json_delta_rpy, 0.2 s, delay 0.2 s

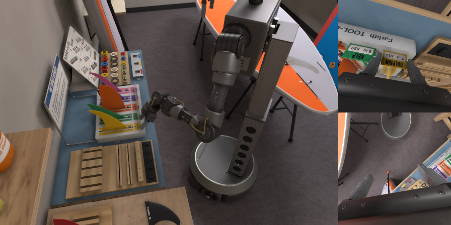R 302 -96 507, 0 0 -100, 0 100 0, 110. L 442 436 56, 44 34 -83, -61 80 0, 62. Base. Camera -126 1166 1105, 32 -60 -73, -89 -46 -1

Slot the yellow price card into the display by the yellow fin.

{"left": {"grip": 0.68}}
